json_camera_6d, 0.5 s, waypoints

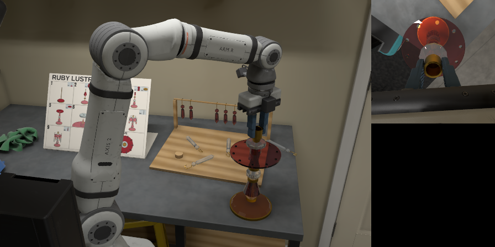R 197 21 1010, 2 87 49, 85 -27 46, 28. Camera 1607, -2 -87 -49
{"arm": {"position": [0.197, 0.021, 1.010], "rotation": [-0.530, -0.404, 0.746, 0.848, -0.272, 0.455], "gripper": 0.028}}

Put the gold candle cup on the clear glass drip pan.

{"arm": {"position": [0.197, 0.021, 1.008], "rotation": [0.042, -0.486, 0.873, 0.999, 0.004, -0.045], "gripper": 0.001}}
